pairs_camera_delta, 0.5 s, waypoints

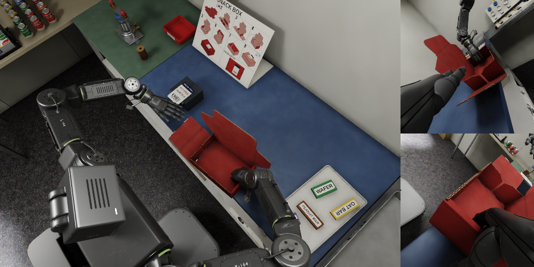R 171 210 1112, 24 52 82, -71 -48 51, 55, tips 12 5 104, 17 73 105, 3 73 105, -10 73 102, -23 74 92. L -144 -72 1181, 36 51 78, -82 -22 52, 25, tips 46 -87 63, 22 -120 81, 4 -129 86, -15 -122 82, -34 -104 70. Base. Camera 1979, -12 -43 -90

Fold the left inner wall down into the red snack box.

R: position x=+1 y=+5 z=+9 rotation rx=+0.2 ry=+0.3 rz=-0.2 grip=+2 thumb thumb_x=+0 thumb_y=+0 thumb_z=+0 index index_x=+0 index_y=+2 index_z=+1 middle middle_x=+1 middle_y=+2 middle_z=+1 ring ring_x=+0 ring_y=+0 ring_z=+0 little little_x=+0 little_y=+0 little_z=+0 | L: position x=+0 y=+0 z=+0 grip=+1 index index_x=+0 index_y=+0 index_z=+0 middle middle_x=+0 middle_y=+0 middle_z=+0 ring ring_x=+0 ring_y=+0 ring_z=+0 little little_x=+0 little_y=+0 little_z=+1 | base forward=+0 left=+0 turn_left=+0.0
